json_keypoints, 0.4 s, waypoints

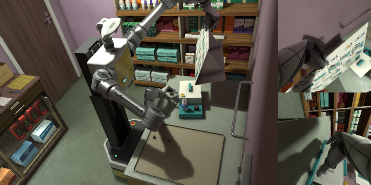R 430 79 35, 75 16 -64, -21 98 0, 74, tips 9 -10 133, 17 112 134, 7 47 81, -11 43 72. L 614 273 471, -29 -1 -96, -96 -2 29, 0, tips 17 -43 133, 24 -57 136, 6 -54 134, -11 -46 60. Base. Camera 832 -1061 1168, -39 65 -65, 91 37 -18
{"right": {"points": [340.1, 60.7, 112.1, 439.6, 33.7, 34.9, 420.3, 125.2, 34.6], "thumb": [8.7, -10.3, 132.9], "index": [16.8, 111.9, 134.4], "middle": [6.6, 47.0, 80.6], "ring": [-10.9, 43.4, 71.6]}, "left": {"points": [649.2, 274.8, 586.0, 604.9, 272.9, 474.1, 624.1, 273.2, 468.3], "thumb": [17.4, -43.0, 133.5], "index": [24.1, -57.1, 135.7], "middle": [5.8, -54.2, 133.9], "ring": [-10.8, -46.5, 59.9]}, "base": [0.0, 0.0, 0.000]}

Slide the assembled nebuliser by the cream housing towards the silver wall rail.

{"right": {"points": [339.8, 60.9, 111.9, 439.3, 33.9, 34.7, 420.1, 125.3, 34.4], "thumb": [8.9, -10.0, 133.0], "index": [16.8, 111.9, 134.6], "middle": [6.3, 46.8, 79.9], "ring": [-10.9, 43.4, 71.7]}, "left": {"points": [611.7, 313.5, 585.4, 566.4, 312.4, 473.8, 585.5, 312.3, 467.9], "thumb": [15.4, -74.1, 118.5], "index": [22.7, -44.9, 130.3], "middle": [5.5, -41.4, 125.6], "ring": [-10.7, -45.7, 60.6]}}
